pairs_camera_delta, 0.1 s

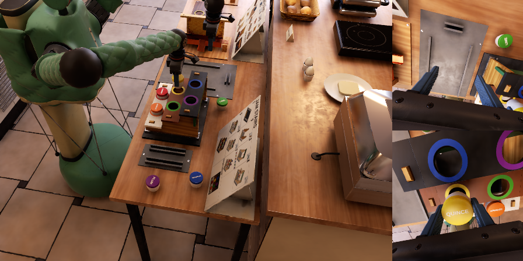R -83 -231 1482, -1 66 75, -14 74 -66, 54. L 76 -423 1584, -2 66 75, -19 73 -65, 75. Base. Camera 1150, 2 -66 -75

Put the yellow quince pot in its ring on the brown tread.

R: position x=+0 y=+2 z=+3 rotation rx=+0.4 ry=-0.2 rz=+0.2 grip=-6 | L: position x=+1 y=+4 z=-4 rotation rx=+0.0 ry=+0.3 rz=+0.4 | base forward=+0 left=+0 turn_left=+0.0
